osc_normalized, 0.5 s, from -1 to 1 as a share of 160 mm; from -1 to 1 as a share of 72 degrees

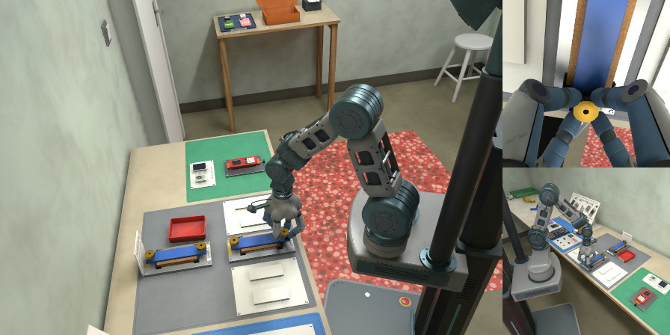R 367 90 52, 0 0 -100, -17 -99 0, 23, tips 0 -21 156, 20 0 156, 0 21 157, -21 0 157. Base. Camera 147 935 1004, 27 -74 -62, -96 -28 -8

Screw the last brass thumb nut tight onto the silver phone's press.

[0.001, 0.005, 0.002, -0.002, 0.000, -0.823, 0.90, 0.000, 0.000, 0.000, 0.000, 0.000, 0.000, 0.000, 0.000, 0.000, 0.000, 0.000, 0.000, 0.000, 0.000, 0.000]
